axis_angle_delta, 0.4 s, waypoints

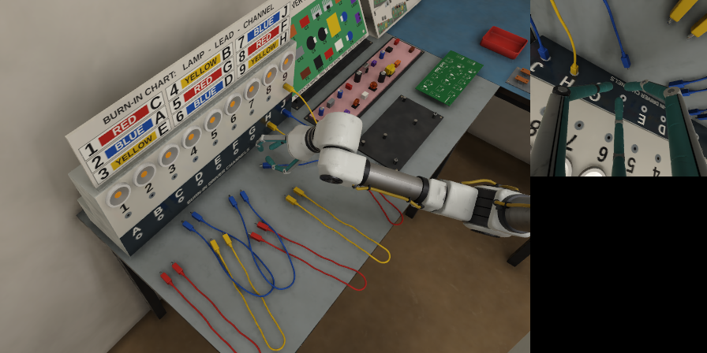R 652 -318 83, 66 -7 -75, 10 100 0, 23, tips 0 -18 199, 15 9 199, -15 10 199. Base. Camera 266 264 957, 32 -48 -82, -82 -57 1

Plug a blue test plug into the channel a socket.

position: 0.8 10.8 0.2; rotation: 0.09 0.99 0.09 8.4; gripper: 2.4; thumb: 0.0 0.0 0.0; index: 0.1 0.0 0.0; middle: 0.0 0.0 0.0
base: 0.0 0.0 0.0
